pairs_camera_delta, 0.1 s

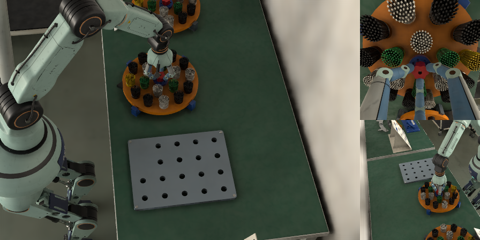R -74 -171 1950, -2 52 85, -82 -50 29, 29, tips 0 -23 146, 20 12 147, -19 11 146. Base. Camera 1649, 3 -53 -85

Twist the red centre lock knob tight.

position x=+0 y=-1 z=-1 rotation rx=-0.8 ry=+14.7 rz=+24.4 grip=-16 thumb thumb_x=+0 thumb_y=+28 thumb_z=-16 index index_x=-38 index_y=-22 index_z=-29 middle middle_x=+33 middle_y=-18 middle_z=-25 | base forward=+0 left=+0 turn_left=+0.0
